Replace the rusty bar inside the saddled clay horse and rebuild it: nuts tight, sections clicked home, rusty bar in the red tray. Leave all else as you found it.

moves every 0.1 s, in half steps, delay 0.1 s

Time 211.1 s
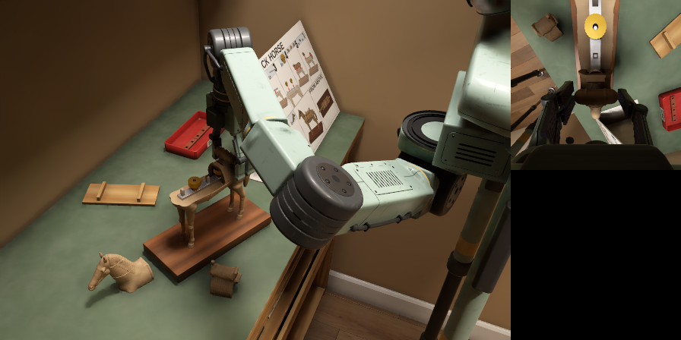C537 R487648463499600501431499573073e518605379

R489430490500500500503
R469444473500498500503
R447458454
R432478439e506502493
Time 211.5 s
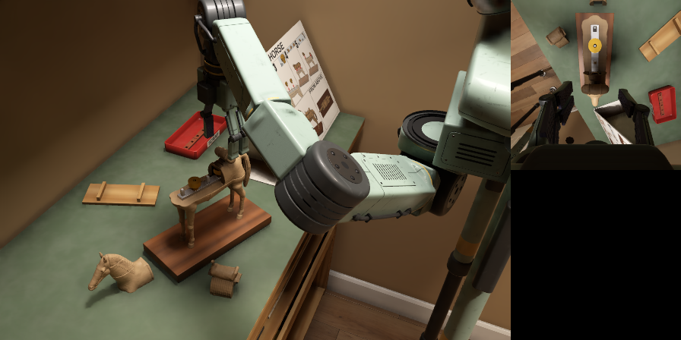C537 R482634458499600501431499572076e520600380

R423496430
R419516428498500501500
R420536429
R425554436498500501503
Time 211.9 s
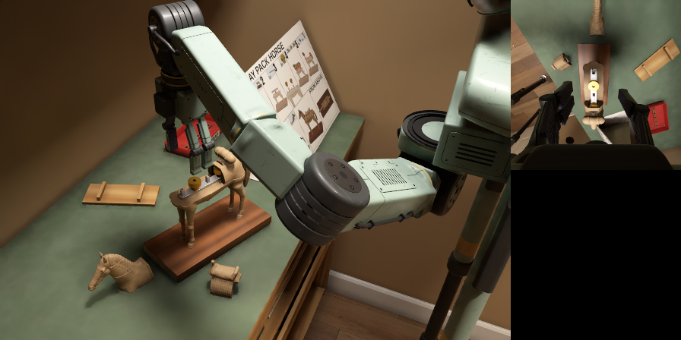C537 R465634444500600501431499572076e520603378

R435568442
R445582453
R455594461
R467604472498498501500
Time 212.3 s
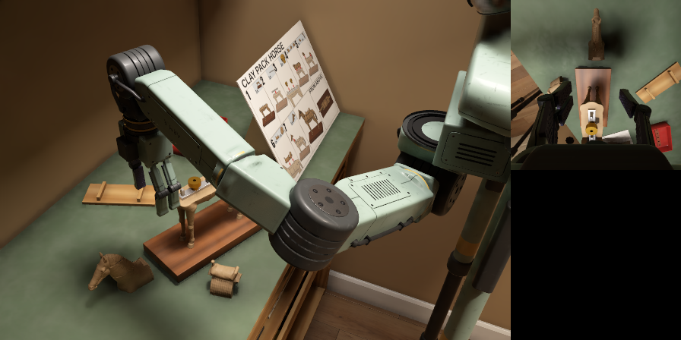C537 R451650432500600501431500572079e518612376

R477606480
R489590490
R496568495499500503500
R499538498
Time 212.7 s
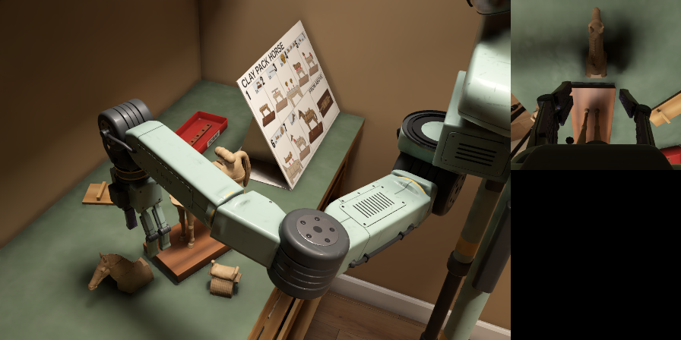C537 R447671428501600500430500572079e516623373

R500512500
hold
hold
hold
R484514485
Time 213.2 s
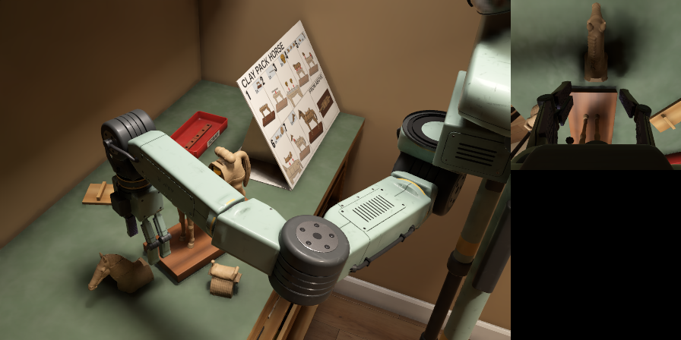C537 R447674428500600500430500572079e517625372

R470528470500500500493
R467540467
R469546468500500500489
R478548477
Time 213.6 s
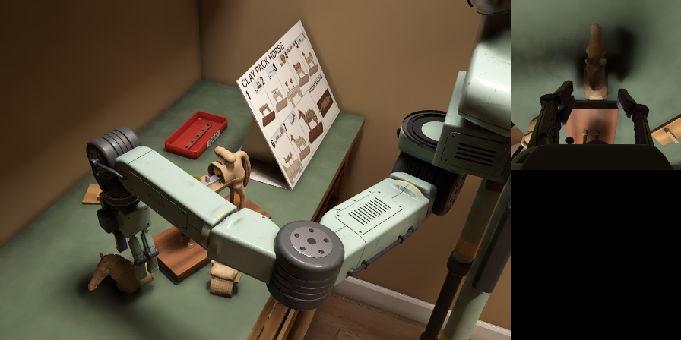C537 R441680422500600500430500572071e516628373

R488544488
R496536495
R497524499
R500512500
